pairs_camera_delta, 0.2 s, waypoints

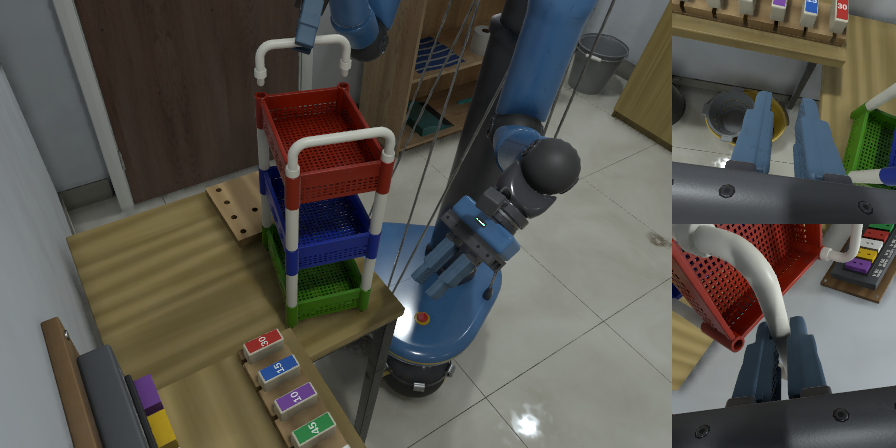R -50 -280 796, -20 97 -12, 25 -7 -97, 12. L 129 81 725, -69 71 15, -53 -63 57, 21. Base. Camera 1582, 6 -69 -72

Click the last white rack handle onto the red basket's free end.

R: position x=+0 y=+4 z=+4 rotation rx=+1.4 ry=-0.2 rz=+0.3 grip=-12 | L: position x=+0 y=+0 z=+0 | base forward=+0 left=+0 turn_left=+0.0
